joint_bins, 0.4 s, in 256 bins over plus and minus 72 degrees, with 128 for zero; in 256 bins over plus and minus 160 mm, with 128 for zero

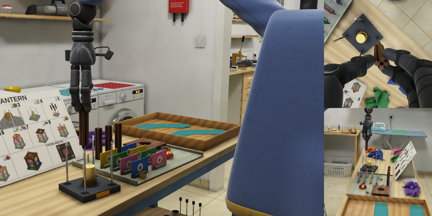R joints 129 4 -107 104 -65 35 66, 614 187 295, -2 2 -100, -59 81 3, 11, tips 0 -17 176, 15 17 178, -15 16 178. Torso joints 625. Camera -242 975 506, 58 -79 -19, -80 -59 2

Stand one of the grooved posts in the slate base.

127 127 127 127 128 128 125 0 128 128 128 128 128 128 128 128 128 128
